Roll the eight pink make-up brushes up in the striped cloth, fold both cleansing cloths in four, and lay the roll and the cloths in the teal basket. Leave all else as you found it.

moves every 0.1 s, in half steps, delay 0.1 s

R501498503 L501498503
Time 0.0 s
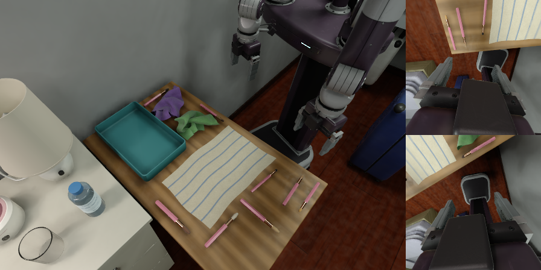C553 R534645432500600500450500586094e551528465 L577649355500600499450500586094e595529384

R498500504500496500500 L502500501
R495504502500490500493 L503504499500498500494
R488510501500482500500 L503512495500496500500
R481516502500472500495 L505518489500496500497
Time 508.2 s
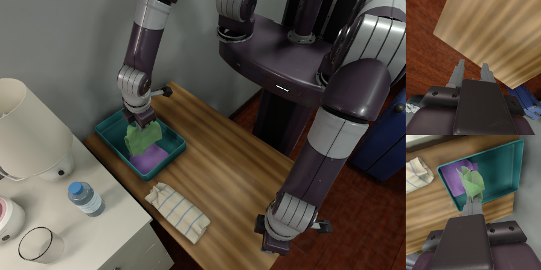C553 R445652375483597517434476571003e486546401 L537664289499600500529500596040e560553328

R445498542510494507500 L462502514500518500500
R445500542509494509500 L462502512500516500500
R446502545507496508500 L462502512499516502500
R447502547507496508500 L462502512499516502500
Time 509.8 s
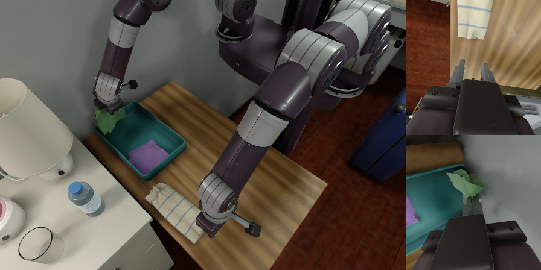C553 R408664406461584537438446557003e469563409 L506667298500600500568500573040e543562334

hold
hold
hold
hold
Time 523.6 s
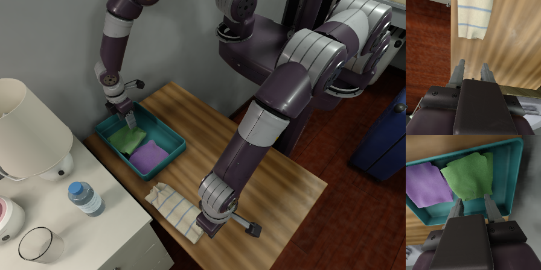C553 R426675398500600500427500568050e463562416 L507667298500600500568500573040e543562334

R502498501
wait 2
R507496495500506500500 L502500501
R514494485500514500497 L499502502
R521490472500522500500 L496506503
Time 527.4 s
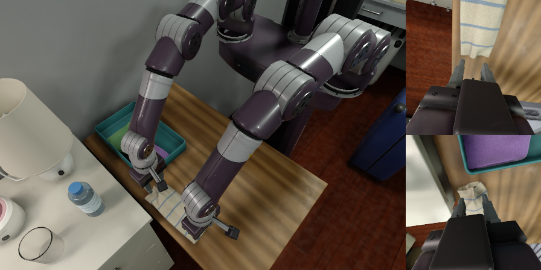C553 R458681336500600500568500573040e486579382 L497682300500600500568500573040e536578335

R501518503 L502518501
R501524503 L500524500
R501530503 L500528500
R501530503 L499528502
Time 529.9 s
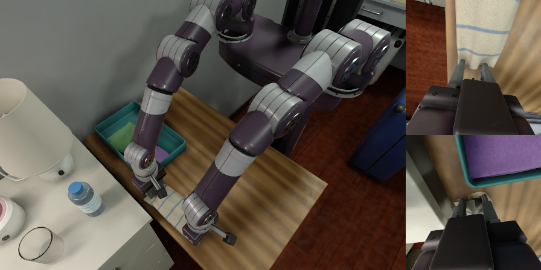C553 R455694336500600500568500573039e484592381 L496695300500600501568500573040e535590334

R503502504
hold
hold
hold
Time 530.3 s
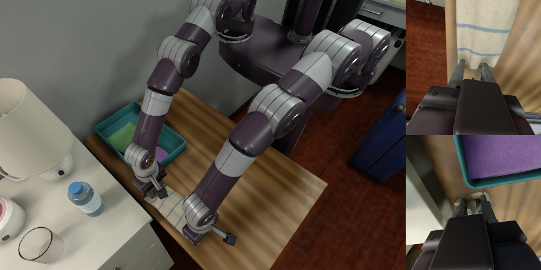C553 R456695337500600500568500573034e484592381 L496695300500600501568500573040e535590334

hold
R502500501499500502503
L501500503
R501502503 L501502503
R499502502500500500497 L502504501
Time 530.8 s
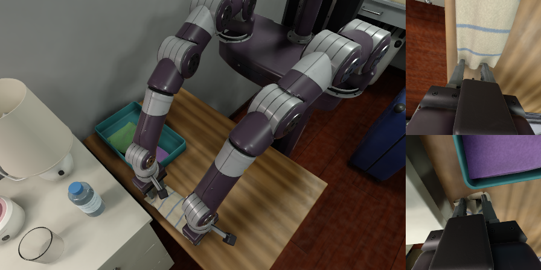C553 R456695336499600500568501573037e484593381 L496696300500600501568500573040e535591334

R499504502 L502502501
L502502501
L501504503
L501504503
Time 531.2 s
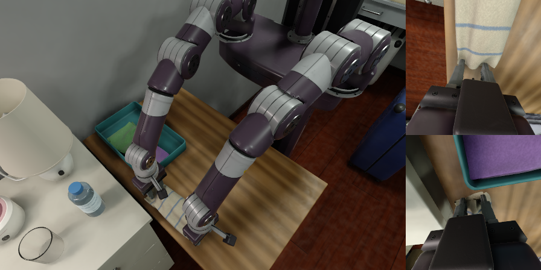C553 R455695336499600500568501573034e484593381 L496696300500600500568500573040e535592334

R503502504500500500497 L502504501500500500493
L504504502
hold
hold
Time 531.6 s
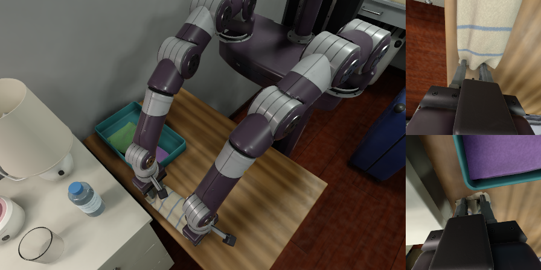C553 R455696336499600499568501573031e484593382 L496697300499600500568500573033e535592334

R501502503500500500496 L504502502501500498497
hold
hold
L503504504
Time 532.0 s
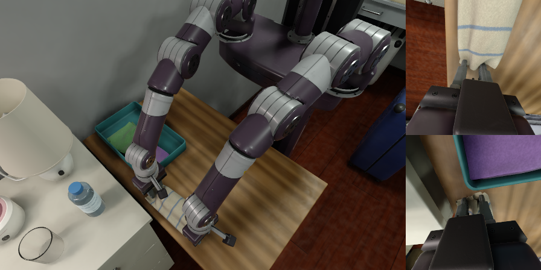C553 R455696336499600499568501573027e484593382 L496697300499600500568500573030e535592334

R504502502502500501496 L503504504498500499494
hold
L504502504501500498500
hold
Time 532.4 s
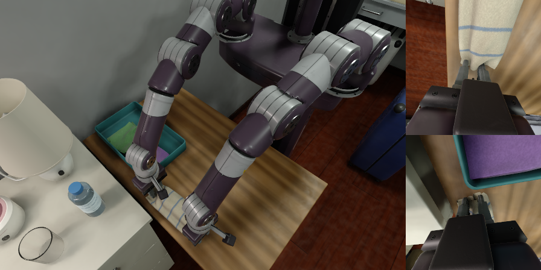C553 R455696336499600500568501573024e484593381 L496697300499600500568501573024e535592334

R501504503501500498496 L505504503501500498496
hold
R502502505
R503502504500500500500
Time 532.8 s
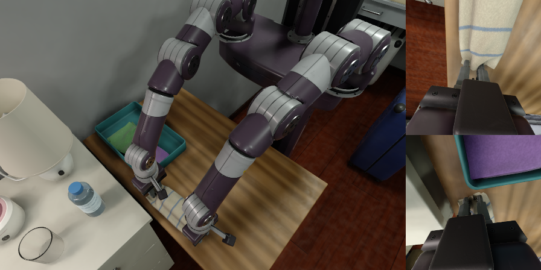C553 R455695336500600500568501573020e484594381 L496697300500600500568500573020e535592334

R503504504500500500496 L504504504501500498495
hold
hold
L505502503
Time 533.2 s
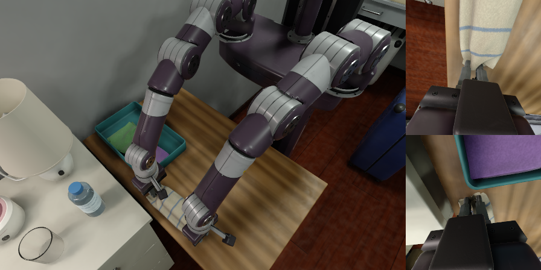C553 R455696336499600499568501573016e484594381 L496697300500600500568500573016e535592334

R502502505500500500496 L505504503501500498496
hold
R503504504
hold
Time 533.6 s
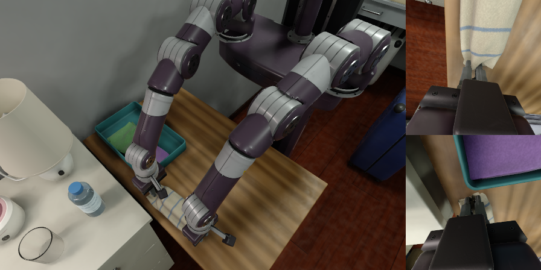C553 R455696336499600499568501573012e484593382 L496697300500600500568500573013e535592334

R503502504503500499496 L504502504500500500495
hold
R503504504500500500497 L504504502501500498497
hold
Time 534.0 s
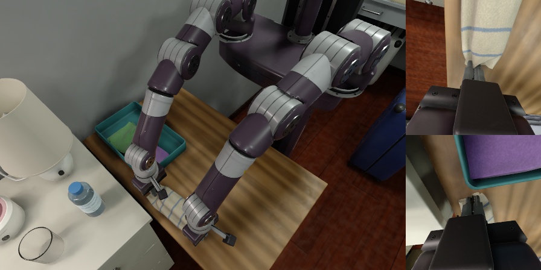C553 R455695336500600499568501573004e484593381 L496697300499600500568500573003e535592334

hold
hold
R502502505502500501497
L505504503498500499504
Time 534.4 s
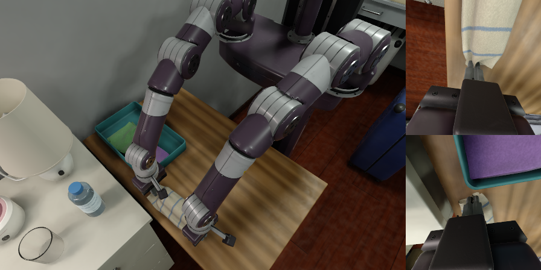C553 R455695336499600499568501573004e484593381 L496697300500600501568500573003e535593334

R501504503
R501504503500500500504
L504502502501500498500
hold
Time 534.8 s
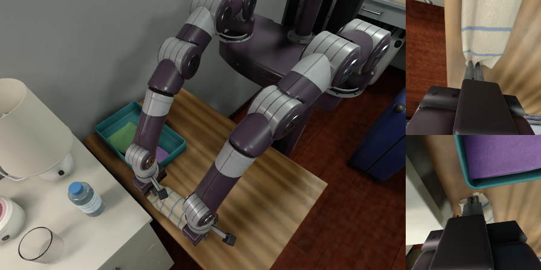C553 R455695336499600499568501573004e484593381 L496697300500600500568500573003e535592334

R503502504 L504504502
hold
hold
L502498501500500500510
